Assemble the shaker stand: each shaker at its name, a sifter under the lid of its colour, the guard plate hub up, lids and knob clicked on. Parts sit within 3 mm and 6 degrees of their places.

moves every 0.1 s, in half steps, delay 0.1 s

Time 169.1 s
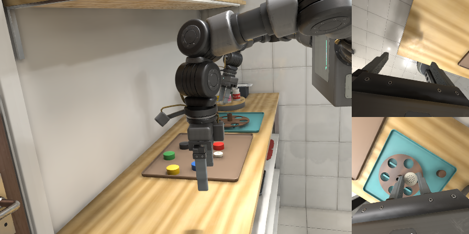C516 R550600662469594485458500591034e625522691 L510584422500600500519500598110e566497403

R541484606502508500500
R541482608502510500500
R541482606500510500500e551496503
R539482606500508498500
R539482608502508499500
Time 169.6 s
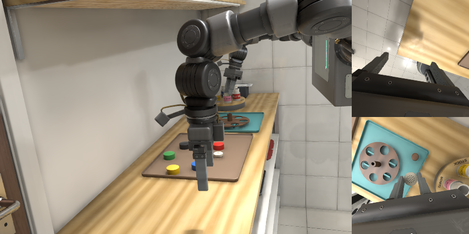C516 R560596690468594487465500594034e642523694 L510584422500600500519500598110e566497403

R541484608502508499500
R541484608500510500500
R541484608500510500500
R537486599502508500500
R533490590502506499500
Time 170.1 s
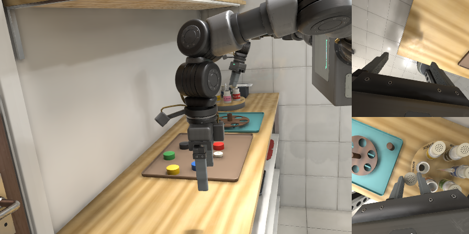C516 R571591717467594490472501596034e647523694 L510584422500600500519500598110e566497403

R525500569502506499500
R517512549
R508520527
R504520511
R500516502
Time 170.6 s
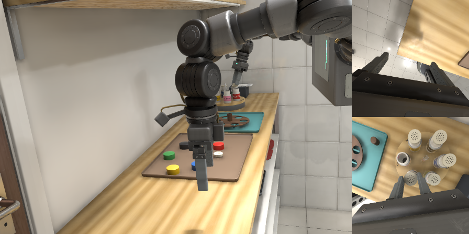C516 R576593731467594492475500597034e642522694 L510584422500600500519500598110e566497403

R500510500
R500506500
R500504500
hold
hold
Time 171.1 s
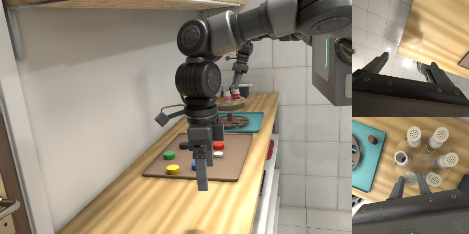C516 R576596731467594492475500597034e642523694 L510584422500600500519500598110e566497403

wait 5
R502502500
R504504501
R504506501
R502508500
R500510500
R500510500
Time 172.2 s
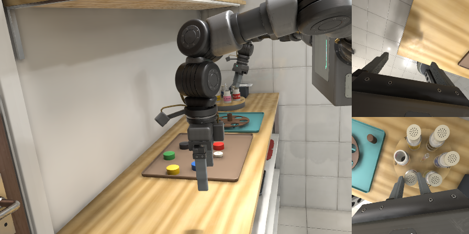C516 R577597731467594492475500597034e643523694 L510584422500600500519500598110e566497403

R500508500
R500506500
hold
hold
R500502500500500500510
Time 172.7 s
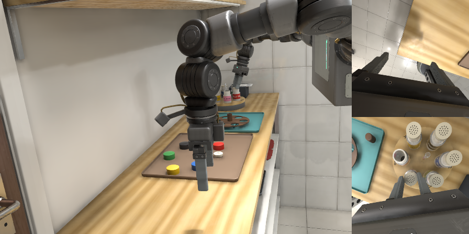C516 R577599731467594492475500597034e642524694 L510584422500600500519500598110e566497403

hold
hold
hold
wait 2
R500482498
R497466493500500500505
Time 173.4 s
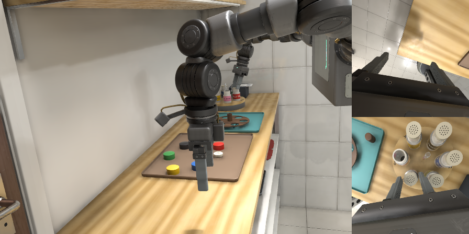C516 R577599731467594492475500597044e642524694 L510584422500600500519500598110e566497403

R489462475
R481472450
R469488423
R463500403
R457510394498498500500
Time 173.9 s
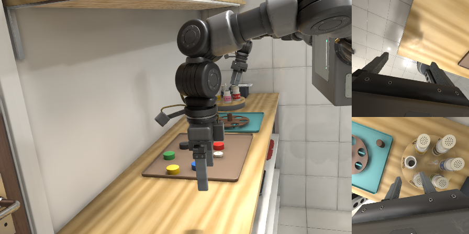C516 R573592722467594492475499597049e646523694 L510584422500600500519500598110e565497403

R457512392e498496500
R456514389e488492499
R458512390500498502500
R460514388
R464514389498498500500
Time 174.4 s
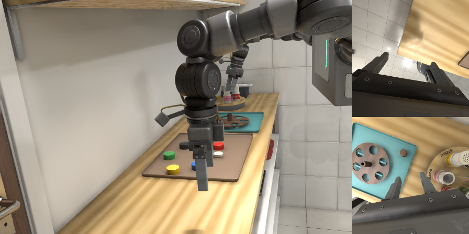C516 R562595694467594492474499597049e645523694 L510584422500600500519500598110e566497403

R464512391498496500500
R462514389
R464514389e433490489
R467514388
R468512388500498500500
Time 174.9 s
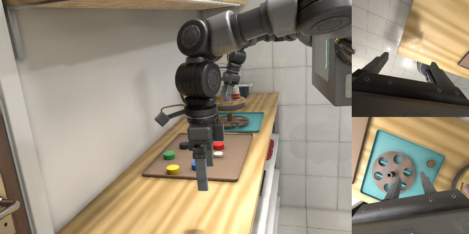C516 R552599666467594491473500596049e631522692 L510584422500600500519500598110e566497403

R468512388
R470512390
R470512388500498502500e405496459
R471514386e402496453
R471512385500496500500e400496444
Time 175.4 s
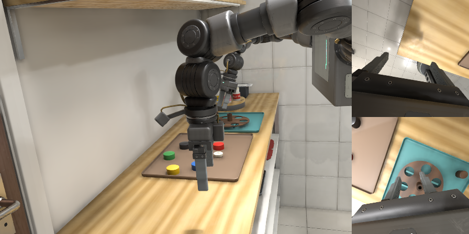C516 R544602637467594491472499596049e608521685 L510584422500600500519500598110e566497403

R475512387e402502436
R477514386e402500426
R475512385e406502419
R477514386498498500500e413504414
R480512384e420506410
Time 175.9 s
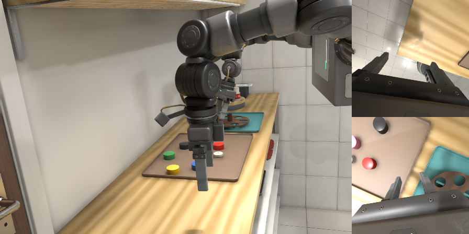C516 R537606608467594490470499595049e583520667 L510584422500600500519500598110e566497403

R480514384500498502500e423510400
R482512385e428508393
R482512385500498500500
R483514385
R485512388500498500500
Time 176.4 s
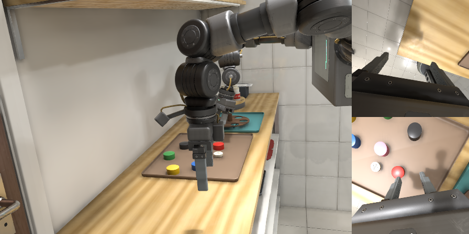C516 R532609578468594490469500595049e563522641 L510584422500600500519500598110e566497403

R486512392
R487512398e474510400
R492518420e482512420
R495522443500498502500e488516446
R497522470
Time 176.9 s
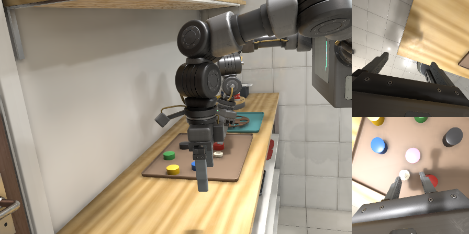C516 R528613552468594490468500595049e555526616 L510585422500600500519500598110e566497403

R498524489
R499514498
R500510500
hold
R500502502
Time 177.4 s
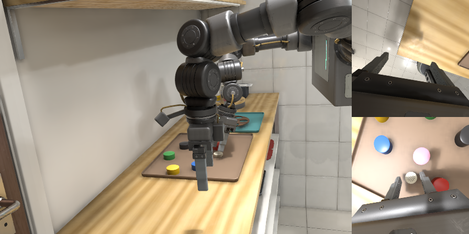C516 R528618548467594489467500594049e554530611 L510584422500600500519500598110e566497403

hold
hold
hold
hold
R502508500
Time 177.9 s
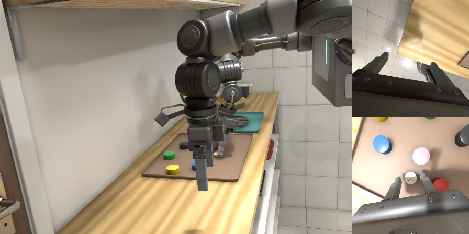C516 R528618548467594489467500594049e554530612 L510584422500600500519500598110e566497403

R502518500
R502522500
R500520500
R500512500
R500508500
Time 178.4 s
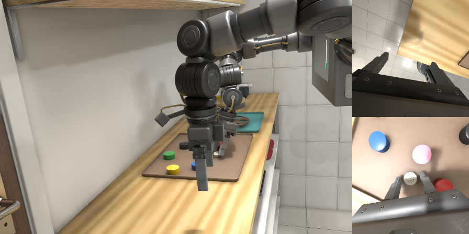C516 R528622548467594489467500594049e554533612 L510584422500600500519500598110e566497403

hold
hold
hold
R500500500500500500460
R500500500500500500460
R502500500500500500460
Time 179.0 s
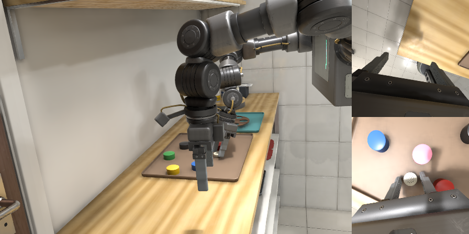C516 R528623548467594489467500594042e554534612 L510584422500600500519500598110e566497403

R502500500500500500465
hold
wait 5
R500480502
R501460506
R505452524500504500500
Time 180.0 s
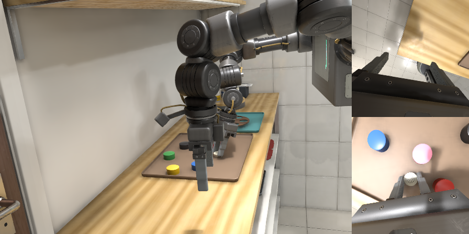C516 R528622548467594489467500594034e554533612 L510584422500600500519500598110e566497403

R510458547500506498500e505460540
R514466579500510500500e511466568
R520476601500512500500e521474587
R522482616500514500500e528480599
R522484618500516498500
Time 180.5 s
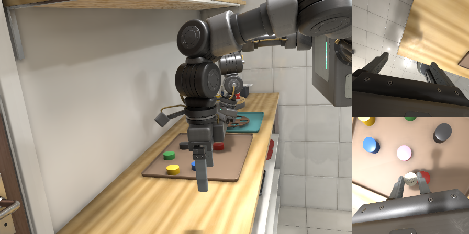C516 R531612562466594491473500596034e557525625 L510584422500600500519500598110e566497403

R520482616500516498500
R522486616500514498500
R522486616500514500500
R522484616500516500500e568484598
R522484618500516500500e575480593
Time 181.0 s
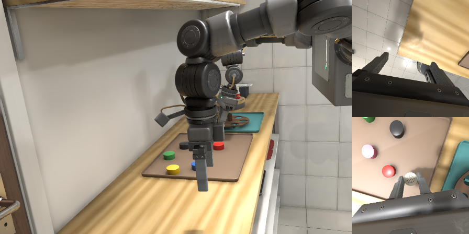C516 R536608592466594495486500599034e569522652 L510584422500600500519500598110e566497403

R522484616500514500500
R523484614500514500500
R523484614500516498500
R522486618502516499500
R522484616502514500500e593498560
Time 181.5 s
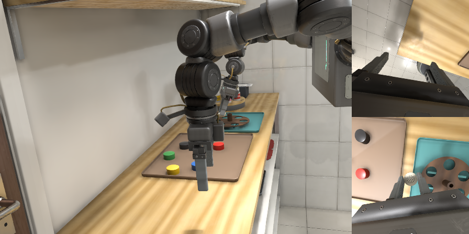C516 R542604622466594500500500600034e591519675 L510584422500600500519500598110e566497403

R522484618500514500500e598496556
R522484618500516500500e599498550
R522486616500516500500e593504540
R522484616502516500500e587506532
R523484614502514500500e579504524
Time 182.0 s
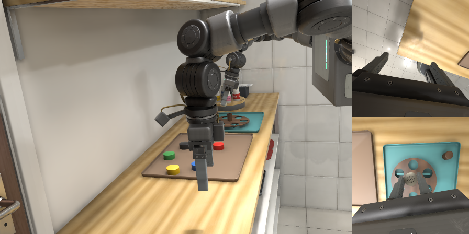C516 R548600653466594504513500599034e616519688 L510584422500600500519500598110e566497403

R523484614500514500500e574504519
R522484616500516500500e566506515
R522484616500516500500e557508511
R522484616502516500500e546504506
R522486616502516500500e538504505
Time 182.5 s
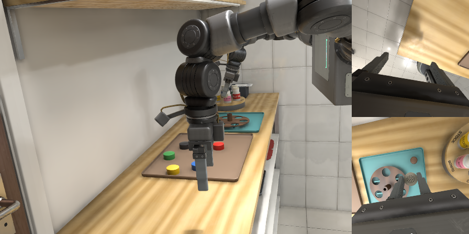C516 R554595682467594508526501597034e634521693 L510584422500600500519500598110e565496403

R522482616502516500500e528502502
R521482614500514500500e518502502
R522486608500514500500e510498500
R519490597502512500500
R513498575502510500500
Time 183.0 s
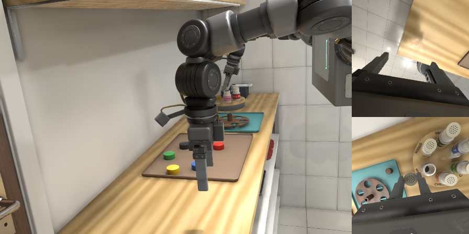C516 R560592712468594512538501592034e641521694 L510584422500600500519500598110e566497403

R509508551502508499500
R504516528
R502518509
R501516502
R500512500
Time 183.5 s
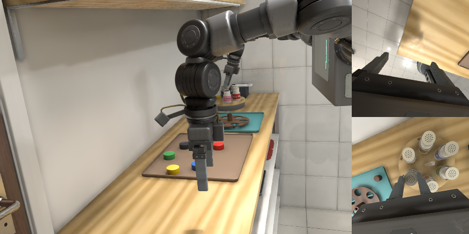C516 R562594724470594515543500590034e640522694 L510584422500600500519500598110e566497403

hold
R499504498
hold
hold
hold
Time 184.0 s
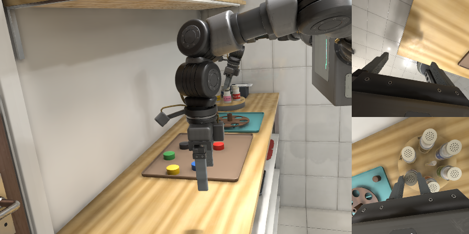C516 R562596724469594515543500590034e640522694 L510584422500600500519500598110e566497403

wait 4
R502502500
hold
R502506500
R500508500
R500510500
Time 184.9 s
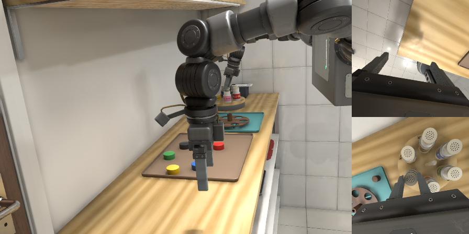C516 R562597724469594515543500590034e640522694 L510584422500600500519500598110e566497403

R500510500
R500508500
R500506500
hold
hold
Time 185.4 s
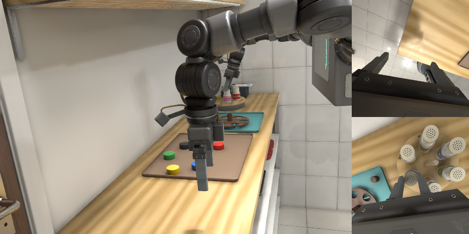C516 R562599724469594515543500590034e640523694 L510584422500600500519500598110e566497403

R502500500500500500510
hold
hold
hold
hold
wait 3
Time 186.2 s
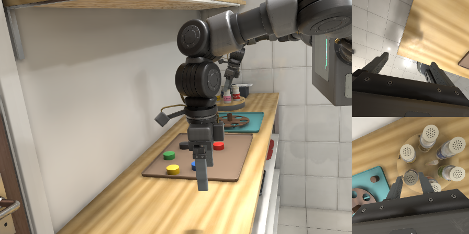C516 R562599724469594515543500590044e640523694 L510584422500600500519500598110e566497403

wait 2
R499484498
R497468493500500500494
R497464477
R496472454500498500500
R492486426500494500500
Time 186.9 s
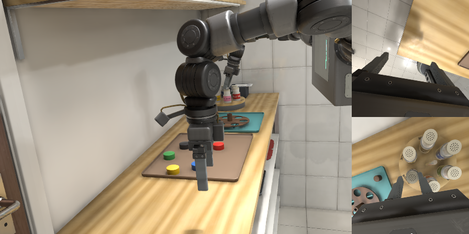C516 R562594722469594515543500590038e641522694 L510584422500600500519500598110e565497403

R489500405500494500500
R488512393500494500500
R488520391498492500500
R488522391498490500500e478496497
R488522391498492500500e468494497
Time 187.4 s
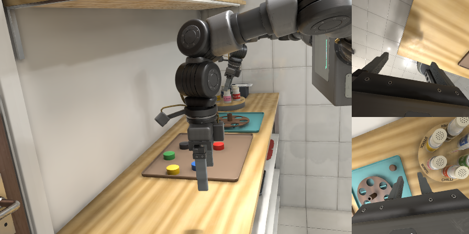C516 R559594699468594514539499592038e641522694 L510584422500600500519500598110e566497403

R486522390500492500500e458492494
R488524391498492500500e450498493
R488522393498492500500e441494488
R488522393498492500500
R489520399500494500500
